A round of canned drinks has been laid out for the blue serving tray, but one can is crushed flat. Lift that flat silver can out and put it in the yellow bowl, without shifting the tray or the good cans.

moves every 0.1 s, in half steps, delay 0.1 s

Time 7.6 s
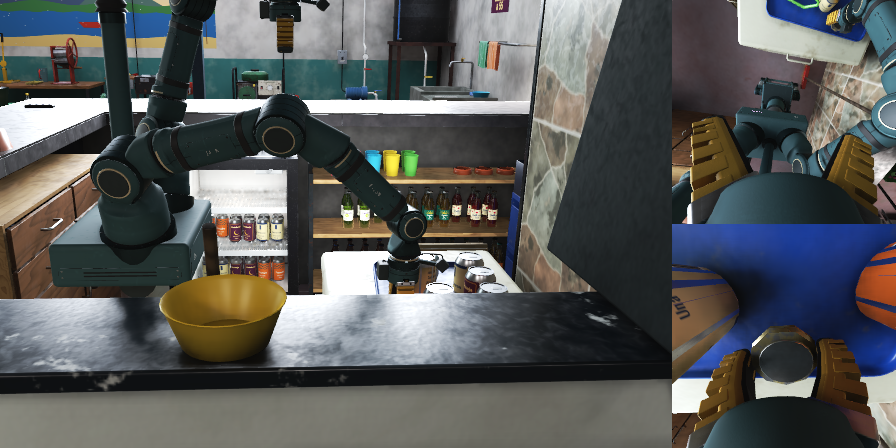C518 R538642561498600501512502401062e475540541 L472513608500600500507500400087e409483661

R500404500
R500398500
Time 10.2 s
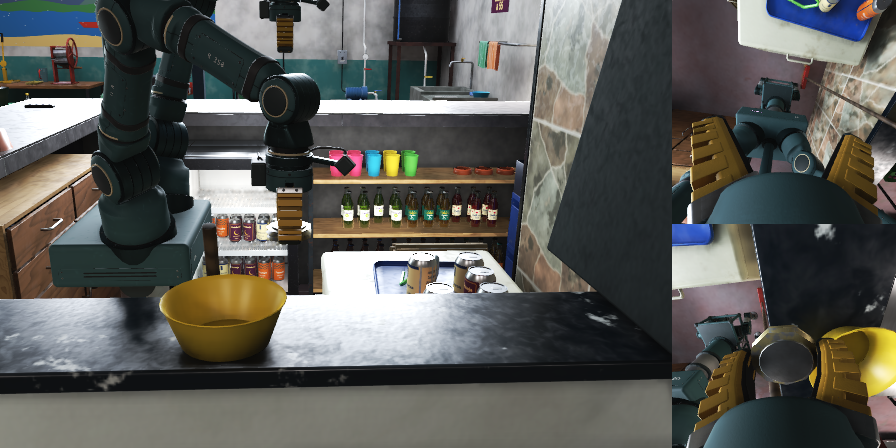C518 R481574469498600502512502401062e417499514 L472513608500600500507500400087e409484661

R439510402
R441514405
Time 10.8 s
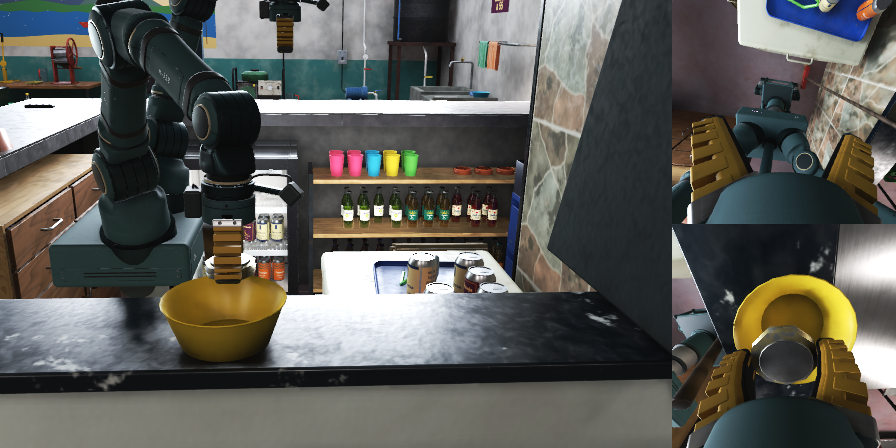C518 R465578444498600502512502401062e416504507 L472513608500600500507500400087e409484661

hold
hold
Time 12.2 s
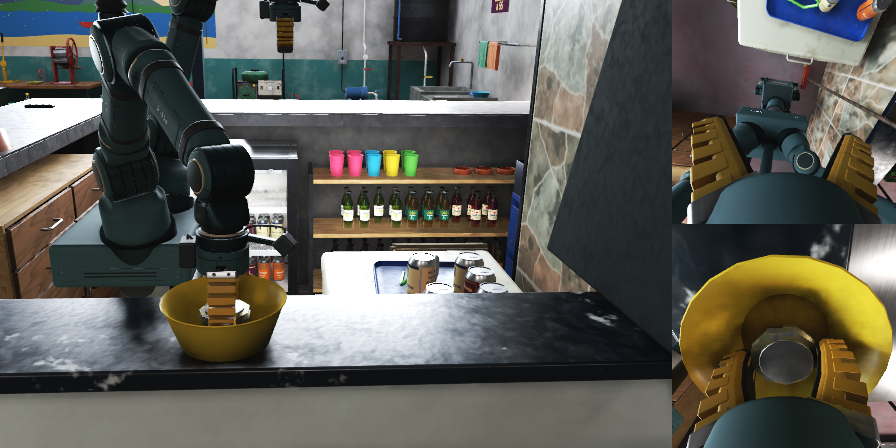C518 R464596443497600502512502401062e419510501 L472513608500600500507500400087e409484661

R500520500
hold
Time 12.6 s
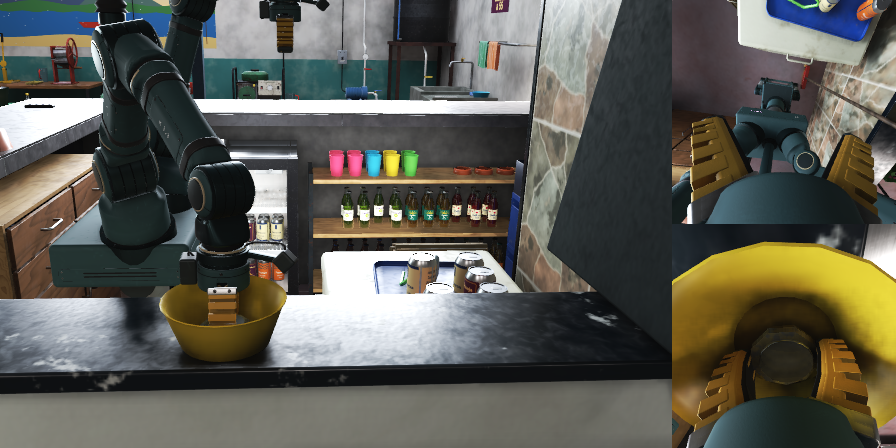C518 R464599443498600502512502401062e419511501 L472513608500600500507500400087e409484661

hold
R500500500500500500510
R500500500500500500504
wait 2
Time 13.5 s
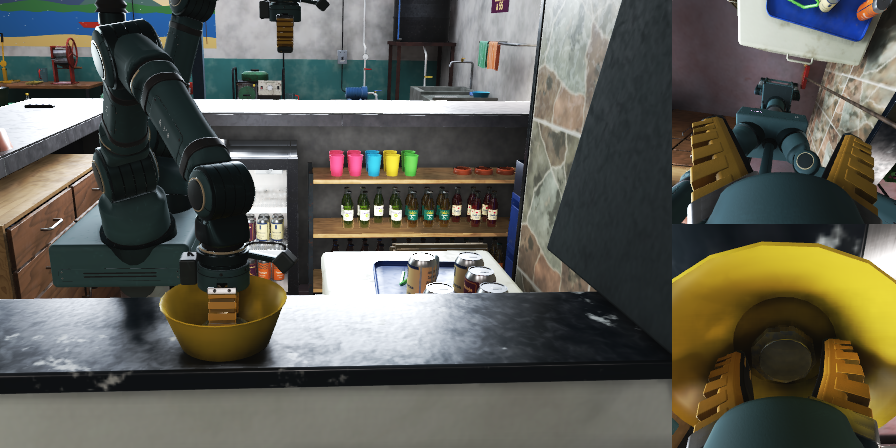C518 R464599443498600502512502401069e419511501 L472513608500600500507500400087e409484661

R500496500
R500486500
R500470500
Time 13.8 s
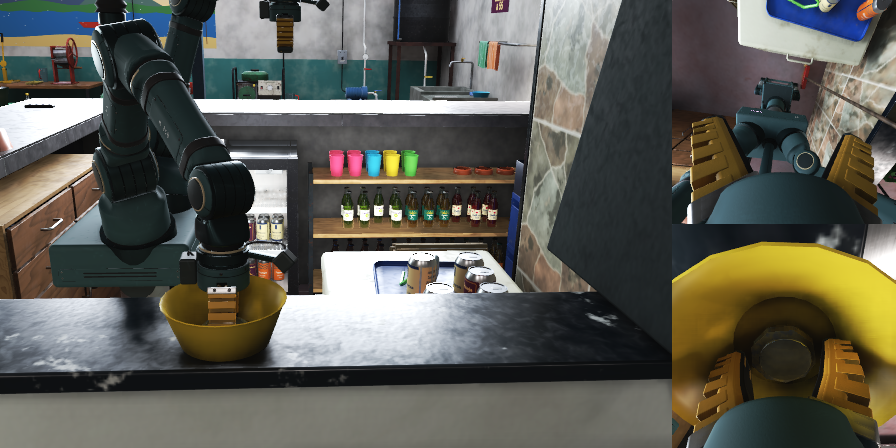C518 R464598443498600502512502401069e419511501 L472513608500600500507500400087e409484661

R501450502
R501428502500500500503
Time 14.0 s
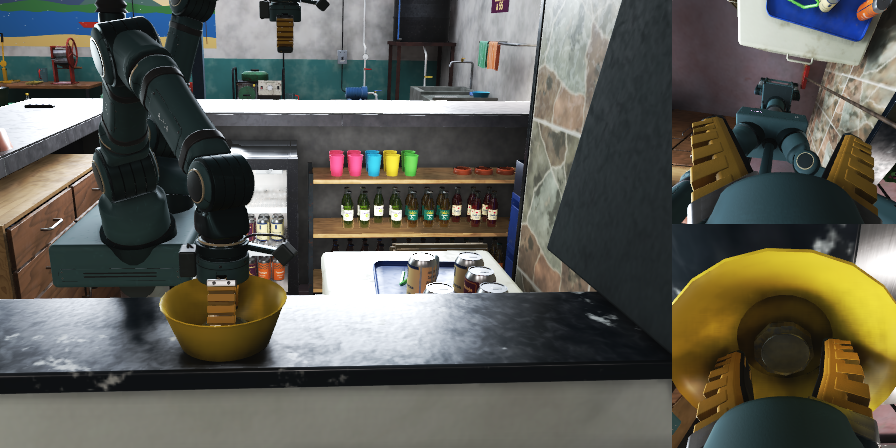C518 R464594443498600502512502401069e418509502 L472513608500600500507500400087e409484661

R500410500
R499400498500500500513
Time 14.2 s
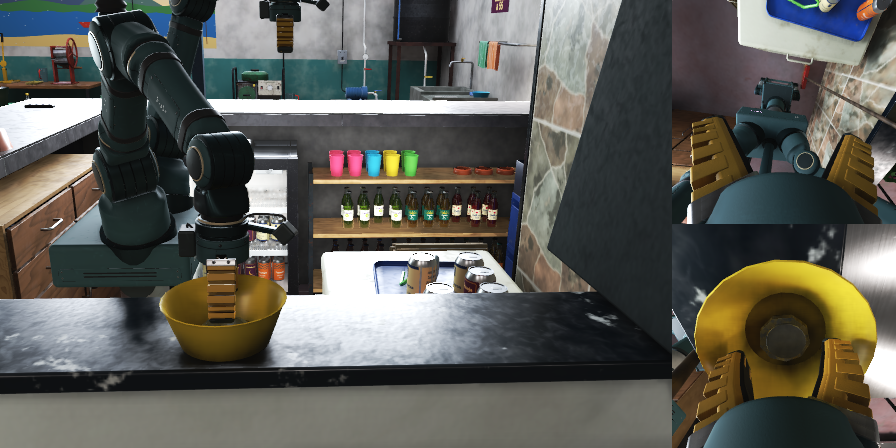C518 R464585443498600501512502401072e417506505 L472513608500600500507500400087e409484661

R500398500
R502406499500500500505
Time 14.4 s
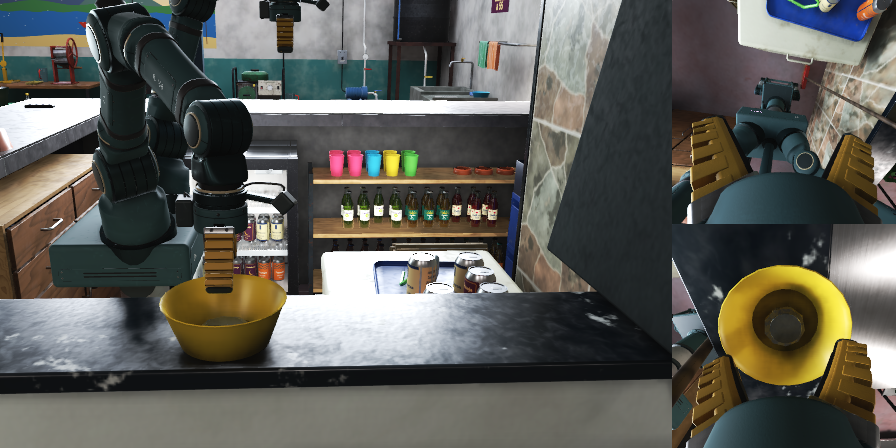C518 R464574443498600501512501401082e415504507 L472513608500600500507500400087e409484661

R502418499
R500438500
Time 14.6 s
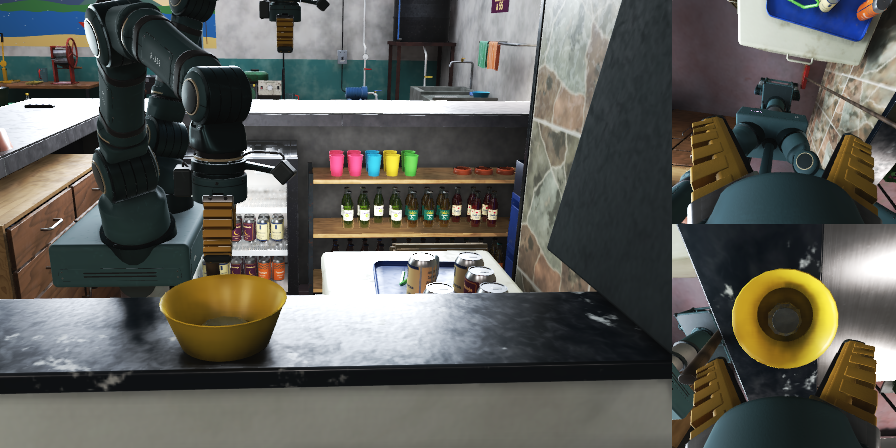C518 R464565443498600501512501401087e415502508 L472513609500600500507500400087e409484661

R500462500
R500478500
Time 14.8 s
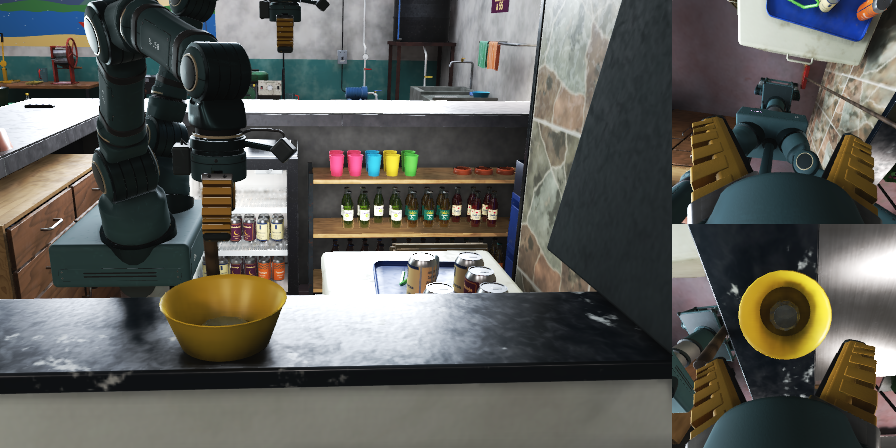C518 R464561443498600501512501401087e414502509 L472513609500600500507500400087e409484661

hold
hold
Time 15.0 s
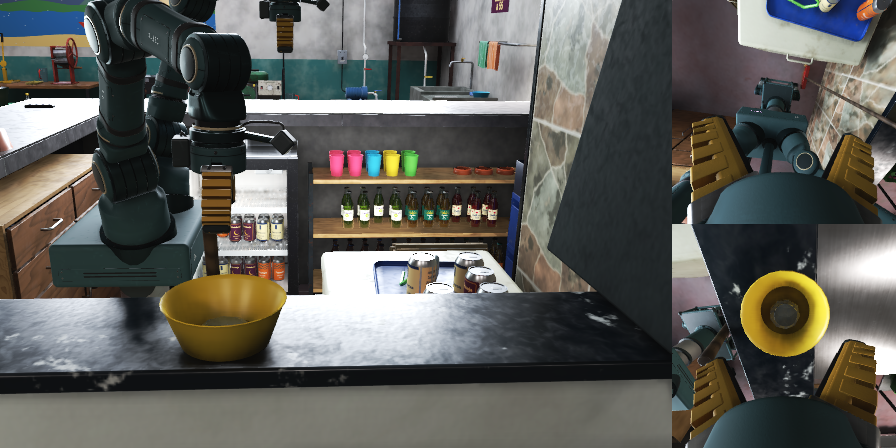C518 R464559443498600501512502401087e414502509 L472513608500600500507500400087e409484661

hold
hold
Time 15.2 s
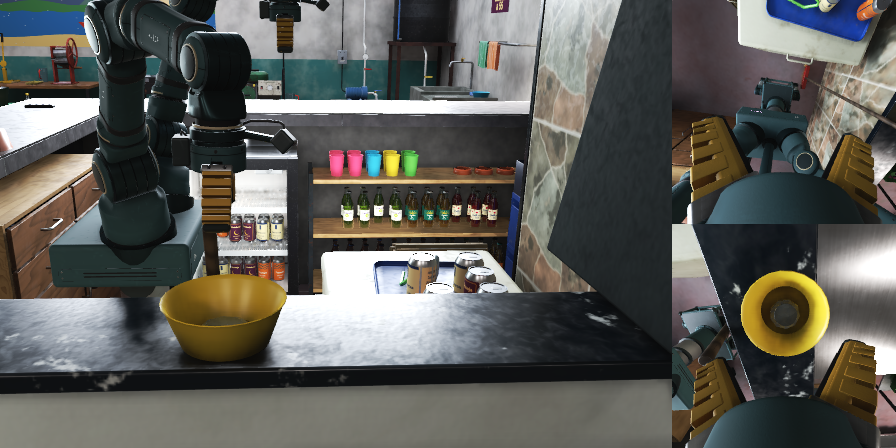C518 R464559443498600501512502401087e414502509 L472513608500600500507500400087e409484661

hold
hold
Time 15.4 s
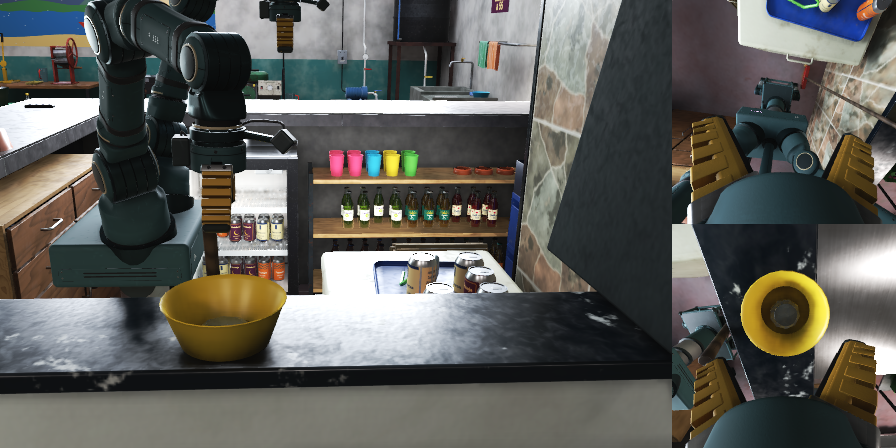C518 R464560443498600501512502401087e414502509 L472513608500600500507500400087e409484661

hold
hold
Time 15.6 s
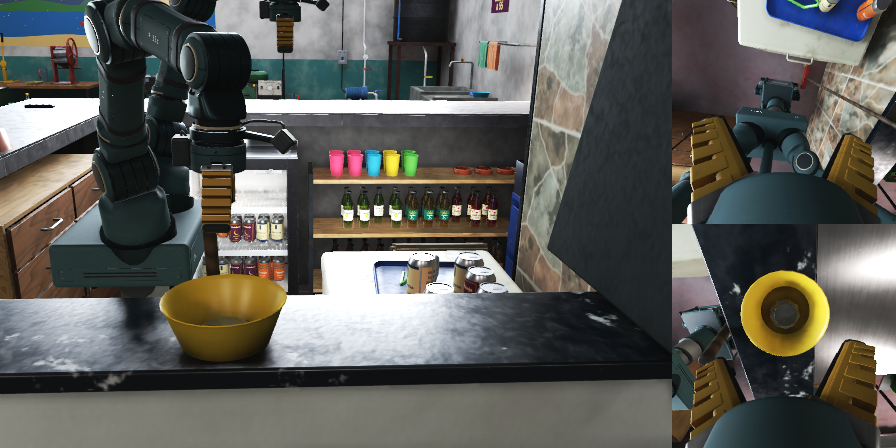C518 R464560443498600501512502401087e414502509 L472513608500600500507500400087e409484661

hold
hold
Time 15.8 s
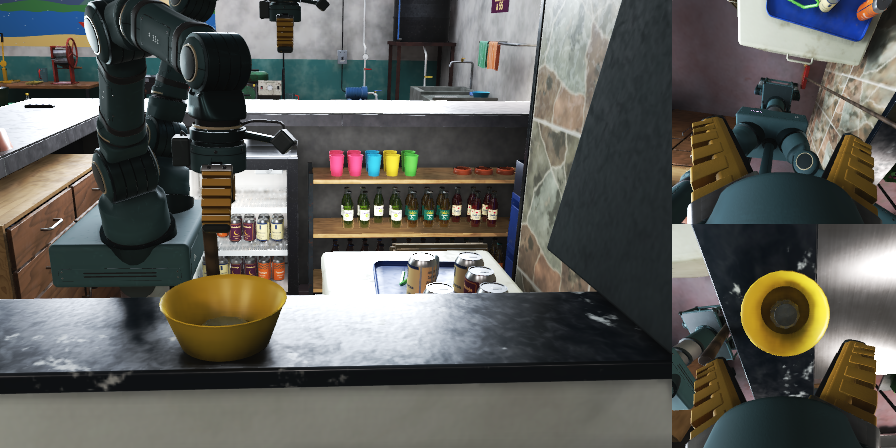C518 R464560443498600501512502401087e414502509 L472513608500600500507500400087e409484661

done
